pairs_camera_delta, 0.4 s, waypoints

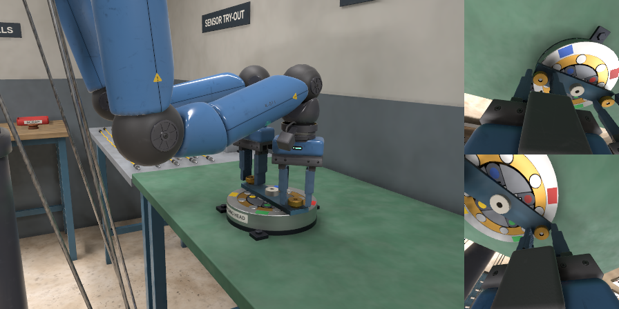R 127 87 764, -1 97 23, 97 6 -23, 38. L 50 54 915, 0 97 23, 63 18 -76, 38. Base. Camera 1188, 0 -97 -23

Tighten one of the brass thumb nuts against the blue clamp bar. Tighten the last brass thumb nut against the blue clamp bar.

R: position x=-1 y=+0 z=-1 rotation rx=+0.0 ry=-1.0 rz=-0.2 grip=-38 | L: position x=+0 y=+0 z=+0 rotation rx=+0.0 ry=-0.5 rz=-0.1 grip=-38 | base forward=+0 left=+0 turn_left=+0.0
